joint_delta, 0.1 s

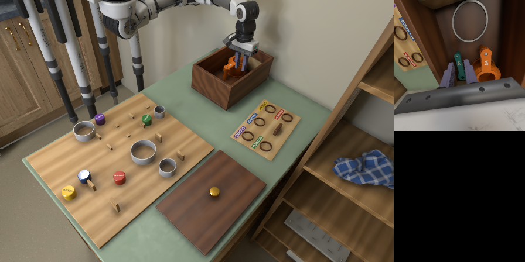R joints -88 94 79 109 85 93 72, 651 256 117, 10 0 -99, -99 7 -10, 23. Torso joints 627. Base. Camera 1053 -613 770, -37 54 -76, 78 62 7

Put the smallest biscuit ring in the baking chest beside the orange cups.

R512526469573451519401533 B500500500
